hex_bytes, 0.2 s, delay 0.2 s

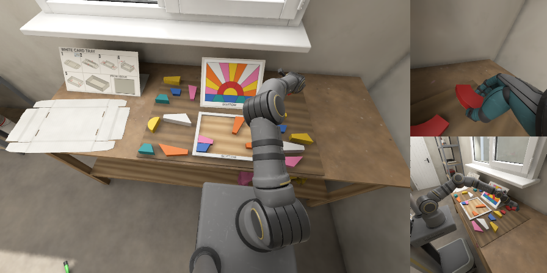R 424 610 629, -6 91 41, 96 -7 29, 30, tips 13 17 104, 17 60 106, 3 59 105. Base. Camera 692, 0 86 51, 100 0 0

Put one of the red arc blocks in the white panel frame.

7EE7077DC8EE82A5B1D04800800800800800800800800800800800800
